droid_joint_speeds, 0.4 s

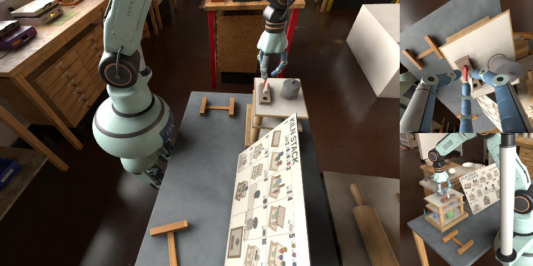R joints -16 21 100 -5 54 75, 476 126 262, 2 -5 -100, 57 -82 5, 23, tips 0 -20 147, 17 9 146, -17 10 147. Torso joints 312. Base. Camera 387 -547 705, -18 62 -76, 98 18 -9

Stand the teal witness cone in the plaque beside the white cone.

[0.02, 0.39, -0.80, 0.08, 0.38, -0.41, 0.82, 0.000, 0.000, 0.000, 0.000, 0.000, 0.000, 0.000, 0.000, 0.000, 0.000, 0.000, 0.000, 0.000]
